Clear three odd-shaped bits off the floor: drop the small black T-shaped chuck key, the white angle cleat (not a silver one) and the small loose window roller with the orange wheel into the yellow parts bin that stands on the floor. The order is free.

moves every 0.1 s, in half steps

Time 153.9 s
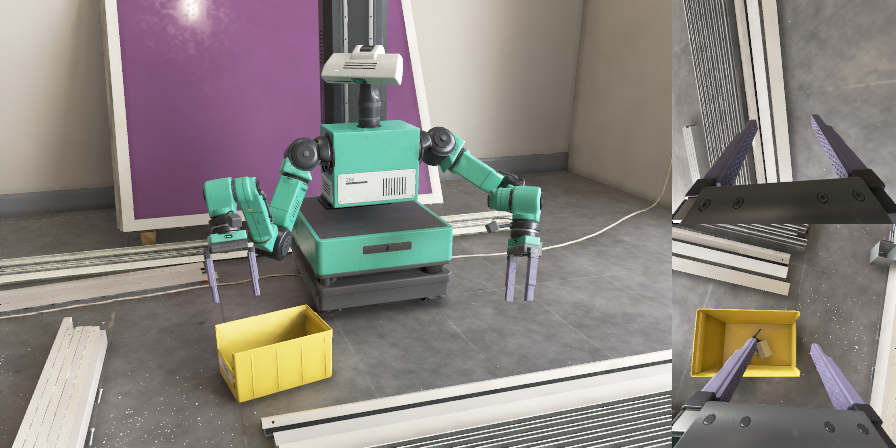C519 R444647561516590459407500463080e456640637 L604657574485588455478541588080e624621673

hold
hold
hold
hold
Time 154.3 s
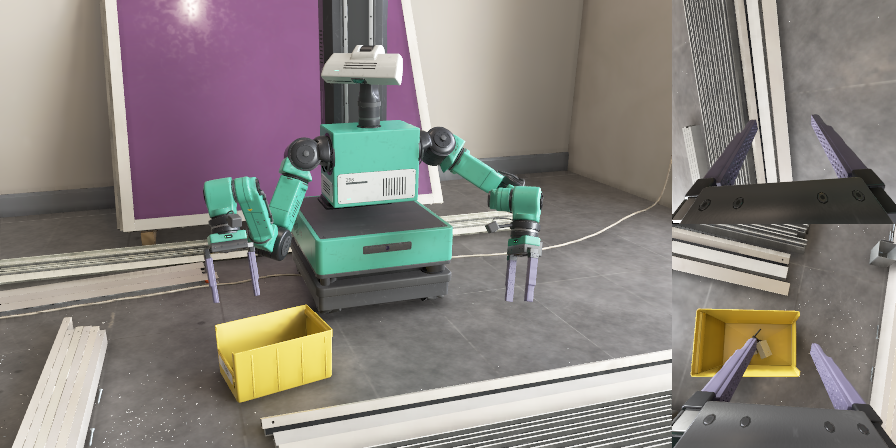C519 R444647561516590459407500463080e456640637 L604657574485588455478541588080e624621673

hold
hold
hold
hold
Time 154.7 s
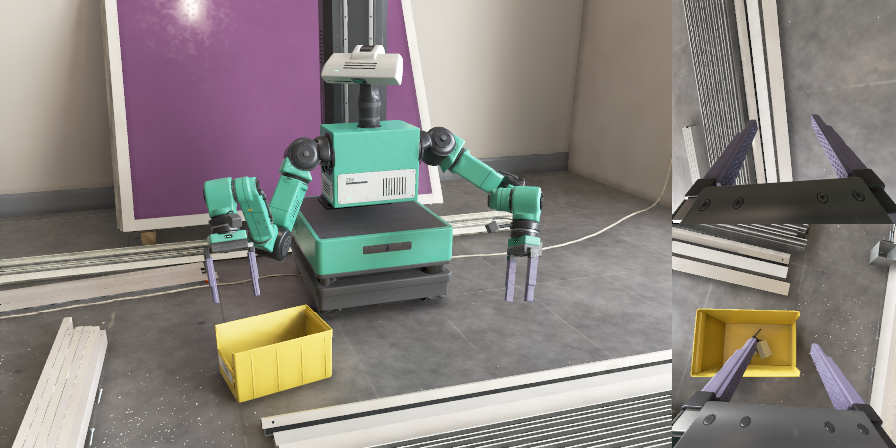C519 R444647561516590459407500463080e456640637 L604657574485588455478541588080e624621673

done
